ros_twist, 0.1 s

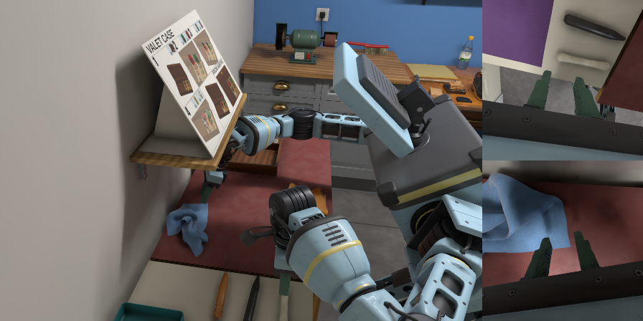R 706 -99 39, 32 11 -94, 28 -96 -2, 34. L 418 322 151, 0 1 -100, 0 -100 -1, 34. Base. Camera 430 918 818, 13 -84 -52, -99 -16 2

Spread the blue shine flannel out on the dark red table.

right_twist: {linear: {x: 0.001, y: 0.027, z: -0.070}, angular: {x: 0.00, y: 0.00, z: 0.00}}
right_gripper: {position: 0.034}
left_twist: {linear: {x: 0.000, y: 0.000, z: 0.000}, angular: {x: 0.00, y: 0.00, z: 0.00}}
left_gripper: {position: 0.034}
cmd_vel: {linear: {x: 0.000, y: 0.000}, angular: {z: 0.00}}
